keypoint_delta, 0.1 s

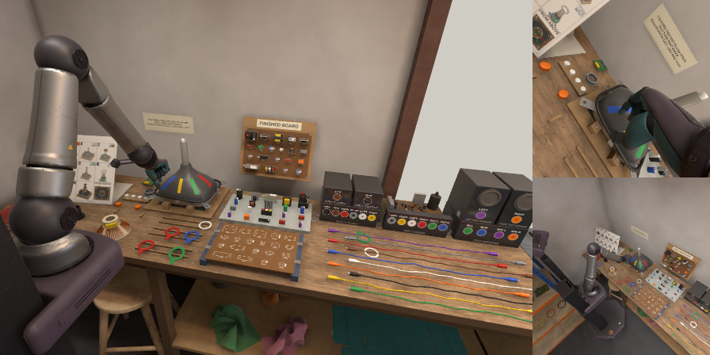R -416 559 997, 14 98 15, -22 -12 97, 20, tips 15 22 124, 15 71 126, 7 44 74, -10 40 66, -22 39 60. Base. Camera 708, 1 46 89, 100 -3 0

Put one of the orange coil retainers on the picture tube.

R418535518517497481518502491i500500499m500500500r500500500l500500500 B500500500
